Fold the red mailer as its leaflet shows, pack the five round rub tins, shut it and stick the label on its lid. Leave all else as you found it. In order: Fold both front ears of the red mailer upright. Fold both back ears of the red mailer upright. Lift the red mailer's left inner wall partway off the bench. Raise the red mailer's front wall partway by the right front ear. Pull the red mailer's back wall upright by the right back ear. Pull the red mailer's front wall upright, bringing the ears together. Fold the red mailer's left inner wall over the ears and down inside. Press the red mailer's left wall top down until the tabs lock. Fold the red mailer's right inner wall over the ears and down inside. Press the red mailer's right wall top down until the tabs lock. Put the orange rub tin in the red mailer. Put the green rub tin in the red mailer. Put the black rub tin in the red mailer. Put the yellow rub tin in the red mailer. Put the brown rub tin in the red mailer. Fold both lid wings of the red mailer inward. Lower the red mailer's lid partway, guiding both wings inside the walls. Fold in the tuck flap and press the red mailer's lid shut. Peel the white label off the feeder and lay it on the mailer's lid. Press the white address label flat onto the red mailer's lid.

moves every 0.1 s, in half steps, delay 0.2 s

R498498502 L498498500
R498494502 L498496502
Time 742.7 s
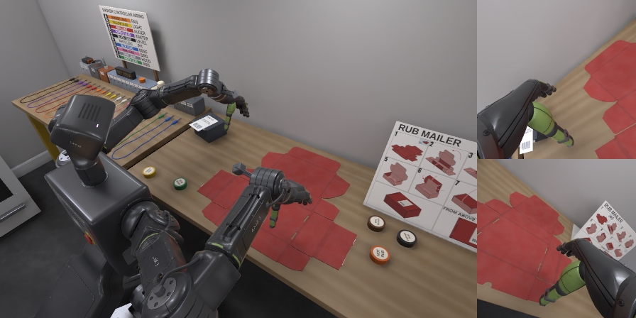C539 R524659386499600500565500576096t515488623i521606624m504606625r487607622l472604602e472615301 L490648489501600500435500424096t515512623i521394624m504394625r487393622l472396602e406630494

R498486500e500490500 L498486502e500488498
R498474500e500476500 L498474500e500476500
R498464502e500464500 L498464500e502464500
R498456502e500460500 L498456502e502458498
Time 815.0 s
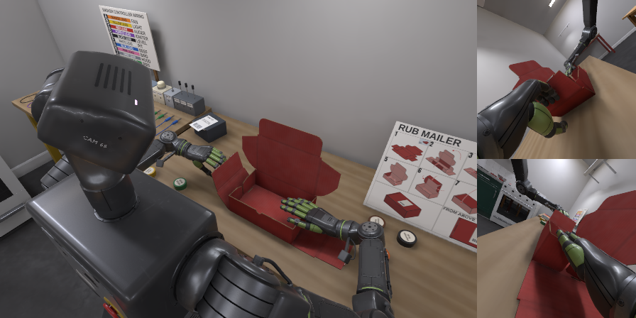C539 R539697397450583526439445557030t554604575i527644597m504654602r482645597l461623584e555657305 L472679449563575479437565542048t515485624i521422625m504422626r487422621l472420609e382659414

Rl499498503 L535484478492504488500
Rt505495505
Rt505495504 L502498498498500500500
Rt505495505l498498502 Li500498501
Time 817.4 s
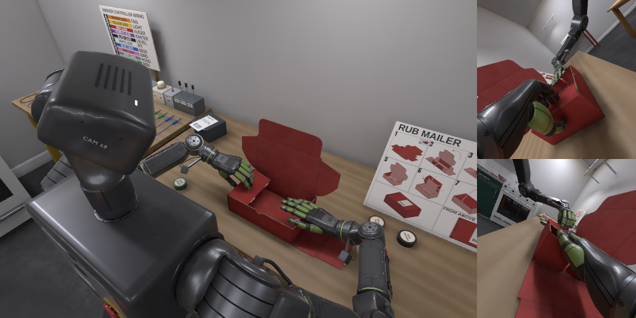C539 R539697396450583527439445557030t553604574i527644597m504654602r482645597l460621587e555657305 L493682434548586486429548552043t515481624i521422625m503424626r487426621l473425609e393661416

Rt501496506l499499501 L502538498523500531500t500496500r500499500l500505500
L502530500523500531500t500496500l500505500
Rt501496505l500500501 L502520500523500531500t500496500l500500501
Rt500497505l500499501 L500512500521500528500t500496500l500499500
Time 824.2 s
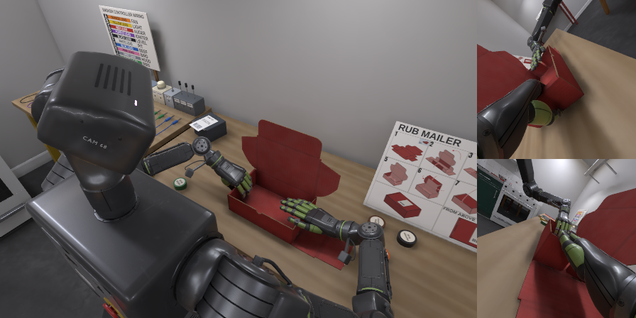C539 R538697396450583527439445556028t550605574i527644597m504654602r482645597l460622586e555658304 L490693436526596502422520559005t515456623i520436624m504435623r488434621l473432609e394657421

Rt499496506l499499502 Li500504499
Rt499495506 L502496500497498495500l500503500
Rt498496506l500499501
Rt502496505l500499501 L502498500498498498500
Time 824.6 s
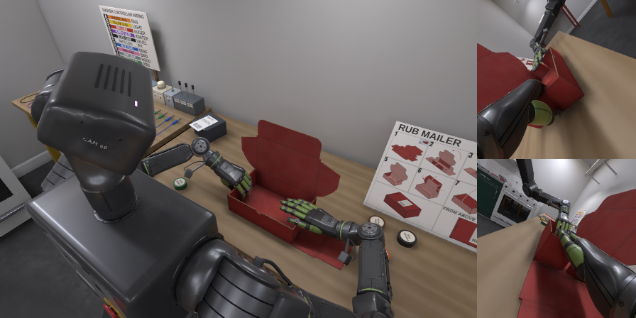C539 R538697396450583527438445556028t551606574i527644597m504654602r482645597l460623585e555658304 L490693436528596500422523558005t515456624i520436624m504436623r488435621l472431609e393658420

Rt502497505 L505498497507498507500
Rl499498502 L507500495513498517500
L507504493516500521500t503477489m501505498
L509508494516500523500
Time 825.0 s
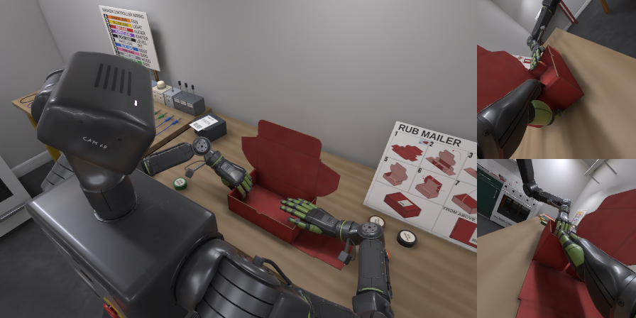C539 R538697396450583527439445556029t551605575i527644597m504654602r482645597l460624584e555658304 L490693436525597503421518559005t515456623i520436624m504435623r488434621l473432609e394657421

Rt500496505 L509510494514500523500i500506498m501506498l500502500
L507512493513500519500t502477489r500503499
L505514495
L503514496501500504500
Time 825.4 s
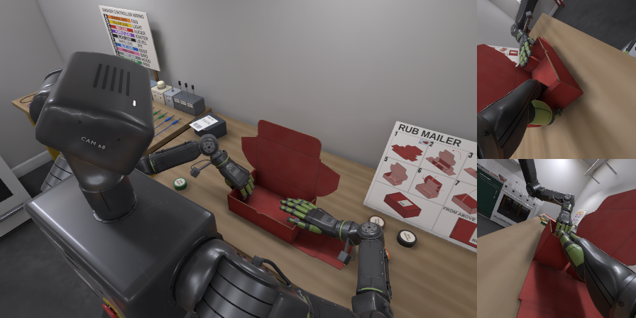C539 R538697396450583527439445556028t550605574i527644597m504654602r482645597l460622586e555658304 L491693436508598516419497559004t515455623i520436624m505436622r488436620l473435609e398654424

hold
Rt501496506
Rt501497506 Lt501480491i500504499
Rt500497505l500499501 Lt501491497i500490501m499498500r501500500
Lt500524504i501465499m499477502r500487502l499493501
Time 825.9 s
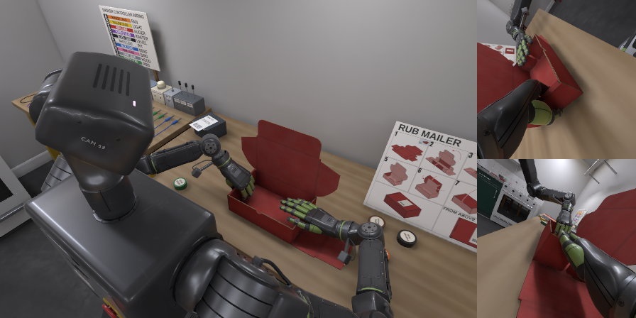C539 R538697396450583527439445556028t550605574i527644597m504654602r482645597l460622585e555658304 L491693436506598518420494559004t515455623i521436624m505437622r487436620l473435609e400654425

Rt500496505 Lt500559497i500448491m499456497r499465500l497477499
Rt501496506 Lt502571487i501443483m500444488r498451491l494455488
Lt499553481i500465484m500462487r499451483l498451476
Lt498527484i500486491r501469486l501467477
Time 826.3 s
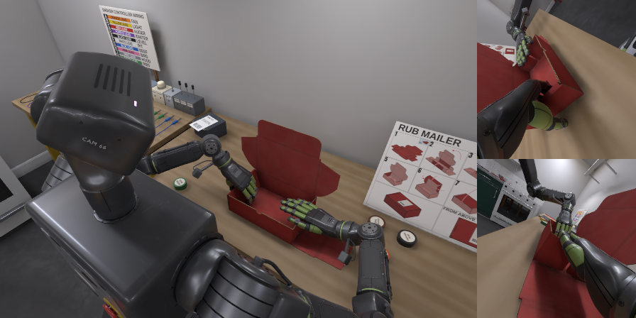C539 R538697396450583527439445556028t549606574i527644597m504654602r482645597l460623585e555658304 L491694436506598518420494559057t515481627i521406623m504412624r487419622l471425610e400654425

Lt499510491i500496497m500491494r501486492l503488488
Rl499498502 L500500500t500504496r501495497l501496495
L499500504496500501500l499498497
Rt500496507l499498502 L497504518481500503500r500499499
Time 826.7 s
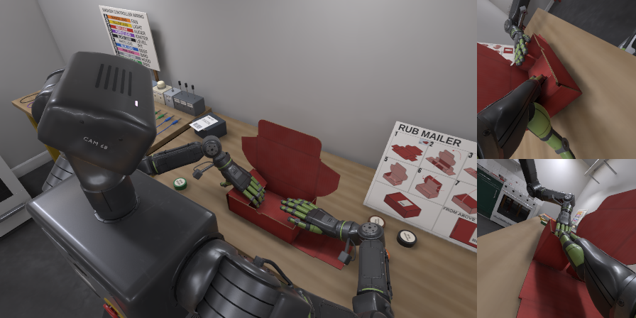C539 R538697396450583527439445556028t550606574i527644597m504654602r482645597l461623585e555658304 L491695436505598518420493559096t515535607i521371607m504372610r487371606l470377586e400654424

Rl499499501 L495506526471498501500
Rt499496506 L496512520480498500500l501500500
Rt499496506 L499518508l501500501
R498526498t500495506 L499522504
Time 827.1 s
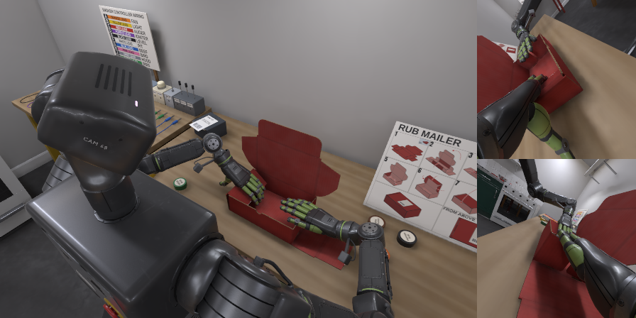C539 R538697396450583527439445556028t552605574i527644597m504654602r482645597l460622586e555658304 L490696438504600506420500559096t515536606i521370607m504370608r487369605l469375583e402654425

L497526504l500499500
L495530503
R496524497t502496506 L495532503
R496524497498500498500t502496505 Li500501501
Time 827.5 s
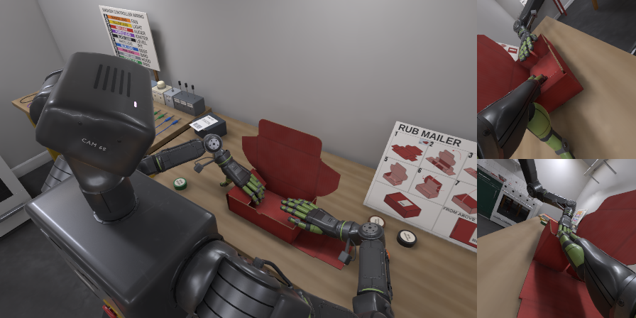C539 R539697396450583527439445557029t549605575i527644597m504654602r482645597l460622585e555658304 L491697438506600503419503559096t515536606i521370607m504370608r487369604l469375584e403654425

Rt501497505l500499502 L493532505
Rt501497504
Rt501498504l501498503
hold
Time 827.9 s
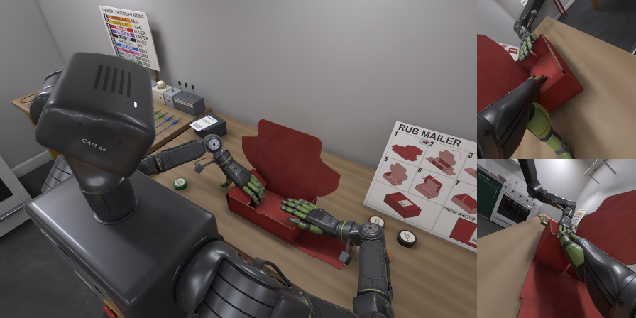C539 R539697396450582527439445557029t548605576i527644597m504654602r482645597l459623585e555658304 L491697438506600503419503559096t515536606i521370607m504370608r487369604l470376584e403654424

Rt502497503l501498502
R498524502t501497503 Li500500499
Rt502497503 L493526503500500502500
Rt502498503 L496504497498500491500
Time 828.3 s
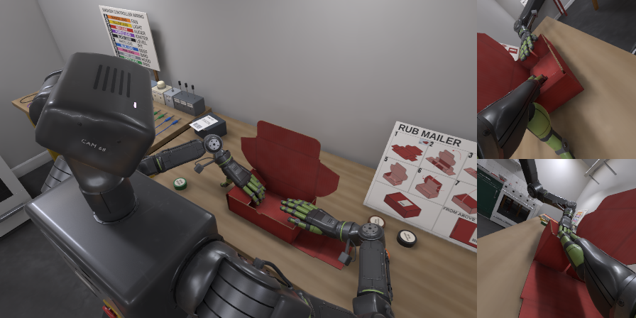C539 R538697396450582527439445556028t548606575i527644597m504654602r482645597l461621587e555658304 L491697438506600503419503559096t515536606i521370607m504370608r487369604l470376584e403654424

L499478492497498481500e469502494
Rl499500500 L503454484497498475500
L505438483495498473500i500500501
Rt500497504 L507442483491500472500
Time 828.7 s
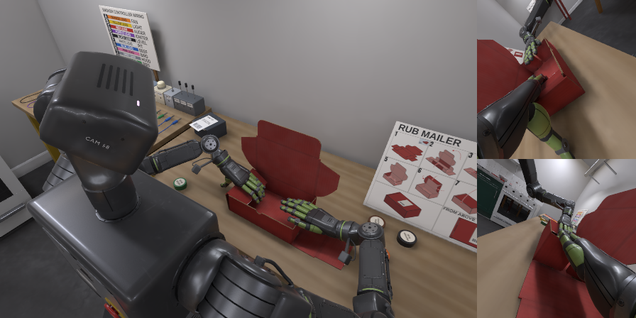C539 R538697396450583527438445556028t550606574i527644597m504654602r482645597l461622586e555658304 L492694437514599502419511558096t515536606i521370606m504370608r487369604l470376584e400655424

L508450489487498469500
Rt503496505 L505460493483498470500
Rt503496505 L503466496479500470500
Rl499499502 L502474498479500470500
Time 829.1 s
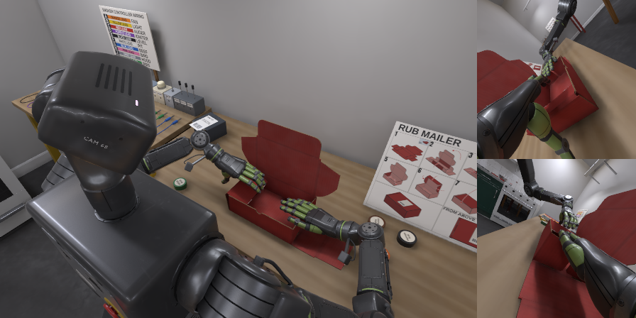C539 R538697396450583527438445556028t549606574i527644597m504654602r482645597l461623585e555658304 L493683434533594496423529556096t515536606i521370607m504370608r487369604l470376584e394656422

L502478498479500470500
Rt501497504 L505478497479500472500
Rl499498502 L504480499480500474500
Rt501498504 L502488498487500483500
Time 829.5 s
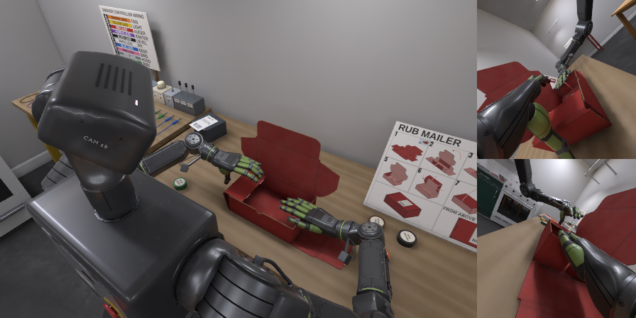C539 R538697396451583527438445556029t550605575i527644597m504654602r482645597l461624584e555658304 L495677433554583482433554550096t515536606i521370607m504370608r487369604l470376584e392660417

Rt501498503l498497503
hold
Rt501498503l497499501 L502500500
Rt503497503
